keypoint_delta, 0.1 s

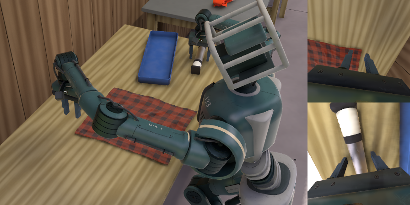R 238 1071 1710, 0 100 0, -97 0 23, 70. L -267 955 1147, -1 100 -1, -91 0 41, 36. Base. Camera 1093, 1 62 79, 100 -2 0

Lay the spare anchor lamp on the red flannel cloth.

R500500500461500509539500491 L500500500500500500500500500 B500500500
